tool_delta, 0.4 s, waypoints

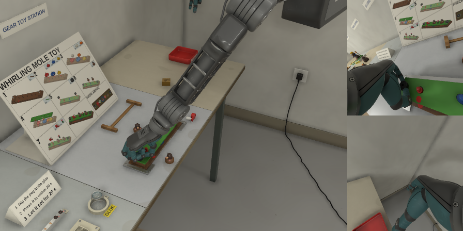R 96 662 1745, -20 95 -25, -13 23 97, 72, tips 15 -12 123, 16 105 124, 6 44 75, -10 40 66. L -99 839 899, -1 100 0, 97 1 25, 9, tips 18 -30 106, 17 -65 108, 6 -43 69, -10 -40 61. Base. Camera 862, 1 59 80, 100 -1 0

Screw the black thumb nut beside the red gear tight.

R501500500500500500499t500500500i500500500m500500500r500500500 L498497499500500557491t499496498i501505498m500500496r500499496 B500500500
